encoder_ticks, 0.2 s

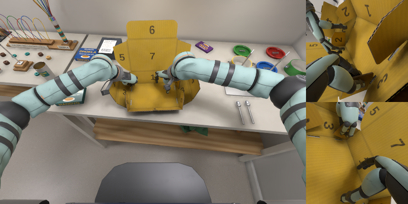R joints 67 42 -68 98 72 -69 58, 512 -48 57, -8 -3 -100, 81 58 -8, 71, tips 14 7 106, 17 84 102, 4 96 97. L joints 52 45 -50 98 77 -64 -17, 535 110 47, 37 14 -92, -16 98 9, 0, tips 12 -32 104, 18 -42 105, 4 -43 104. Torso joints 259. Base. Head 0 52. Camera 123 0 551, 53 0 -85, 0 -100 0
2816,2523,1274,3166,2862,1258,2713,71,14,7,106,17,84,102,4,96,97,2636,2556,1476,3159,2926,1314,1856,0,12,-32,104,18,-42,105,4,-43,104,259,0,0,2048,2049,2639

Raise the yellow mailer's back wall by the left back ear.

2848,2531,1268,3200,2915,1174,2812,81,13,-20,98,18,98,100,4,98,101,2635,2552,1474,3151,2928,1317,1850,0,17,-51,96,17,-30,99,4,-38,102,259,0,0,2048,2048,2639
